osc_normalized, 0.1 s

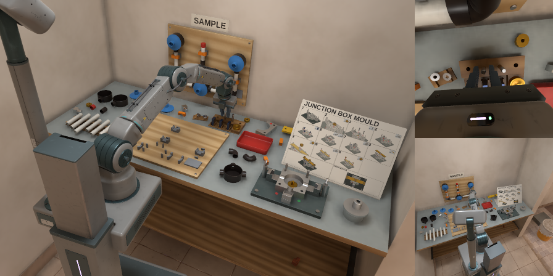R 768 -209 901, 24 -3 -97, -11 -99 0, 23. Base. Camera -752 -588 1868, 78 24 -58, 32 -95 4

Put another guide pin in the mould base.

[0.001, -0.003, -0.005, 0.000, 0.000, 0.000, 0.59, 0.000, 0.000, 0.000]
